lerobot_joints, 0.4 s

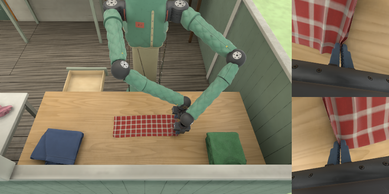R joints 86 -6 -121 79 90 -67 87, 678 248 835, 0 -14 -99, -1 -99 14, 5. L joints 83 42 -115 89 91 -54 -134, 812 247 835, 0 -15 -99, 1 99 -15, 6. Torso joints 816. Base. Camera 1388 2 2116, -57 0 -82, 0 100 1
{"right_j1.pos": 85.5, "right_j2.pos": -6.3, "right_j3.pos": -121.1, "right_j4.pos": 78.9, "right_j5.pos": 90.2, "right_j6.pos": -67.2, "right_j7.pos": 87.3, "right_grip.pos": 5, "left_j1.pos": 82.9, "left_j2.pos": 41.9, "left_j3.pos": -114.6, "left_j4.pos": 88.6, "left_j5.pos": 90.8, "left_j6.pos": -54.2, "left_j7.pos": -134.4, "left_grip.pos": 5, "t1.pos": 815.8, "forward.pos": 0.0, "left.pos": 0.0, "turn_left.pos": 0.0}

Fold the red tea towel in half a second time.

{"right_j1.pos": 87.3, "right_j2.pos": -3.8, "right_j3.pos": -120.5, "right_j4.pos": 82.7, "right_j5.pos": 90.3, "right_j6.pos": -64.1, "right_j7.pos": 88.0, "right_grip.pos": 0, "left_j1.pos": 85.8, "left_j2.pos": 40.5, "left_j3.pos": -116.7, "left_j4.pos": 90.1, "left_j5.pos": 89.1, "left_j6.pos": -56.6, "left_j7.pos": -130.6, "left_grip.pos": 1, "t1.pos": 814.3, "forward.pos": 0.0, "left.pos": 0.0, "turn_left.pos": 0.0}
